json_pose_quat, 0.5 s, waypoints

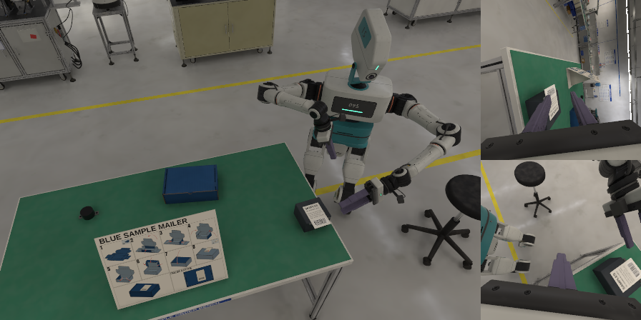R 445 -56 189, 2 42 -91, 100 -3 0, 0. L 695 16 152, 54 -75 -38, 22 -31 93, 50. Base. Camera 1494 -163 1182, -66 -21 -72, -30 96 -1
{"right": {"position": [0.445, -0.056, 0.189], "rotation": [0.150, -0.702, -0.679, -0.157], "gripper": 0.000}, "left": {"position": [0.695, 0.016, 0.152], "rotation": [0.530, 0.790, 0.256, 0.173], "gripper": 0.050}, "base": [0.000, 0.000, 0.000]}

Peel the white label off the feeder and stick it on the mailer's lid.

{"right": {"rotation": [0.151, -0.702, -0.679, -0.156], "gripper": 0.001}, "left": {"position": [0.725, -0.014, 0.091], "rotation": [0.534, 0.789, 0.252, 0.170], "gripper": 0.047}}
